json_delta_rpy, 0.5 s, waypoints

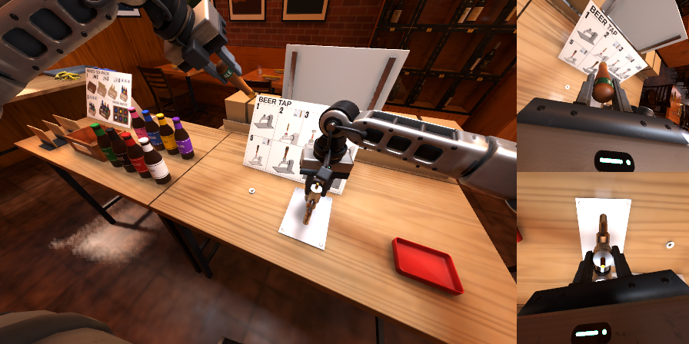R 473 -53 141, 0 0 -100, -8 100 0, 33. L 532 194 405, 65 -35 -67, 0 -88 47, 30. Base. Camera 121 21 498, 72 19 -67, 25 -97 0

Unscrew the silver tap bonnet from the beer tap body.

{"right": {"position": {"x": 0.0, "y": 0.0, "z": -0.2}, "rotation": {"roll": -0.3, "pitch": 0.1, "yaw": 46.9}, "grip": 0.00}, "left": {"position": {"x": 0.0, "y": 0.4, "z": 0.7}, "grip": 0.00}, "base": {"forward": -0.3, "left": 0.0, "turn_left": 0.0}}
